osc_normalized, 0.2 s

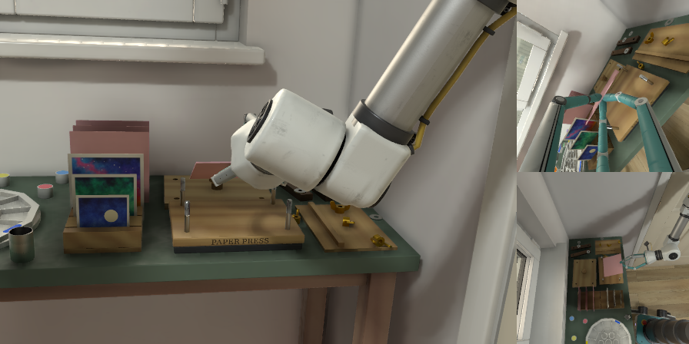R 354 -340 135, 90 21 -38, -37 -8 -93, 0, tips 0 -8 199, 5 3 199, -5 3 199. Base. Camera -451 -381 380, 95 2 -30, 4 -100 5

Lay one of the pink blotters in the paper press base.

[0.014, 0.004, -0.033, 0.000, 0.000, 0.000, 1.00, 0.000, 0.000, 0.000, 0.000, 0.000, 0.000, 0.000, 0.000, 0.000, 0.000, 0.000, 0.000]
